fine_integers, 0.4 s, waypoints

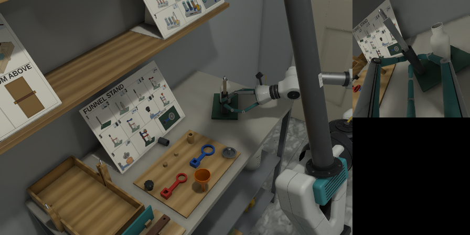R 629 -227 91, 81 46 -36, -1 -60 -80, 28, tips 0 -19 198, 24 13 200, -14 6 198. Base. Camera -93 604 925, 62 -47 -64, -67 -74 -10
62871,-22748,9125,-20236,5217,-10297,2768,0,-1903,19813,2358,1264,20017,-1370,595,19792,0,0,0

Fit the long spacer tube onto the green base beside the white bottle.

62897,-22729,8281,-20253,5211,-10309,1311,0,-1515,19698,1134,281,19616,-670,1095,19592,2,1,1
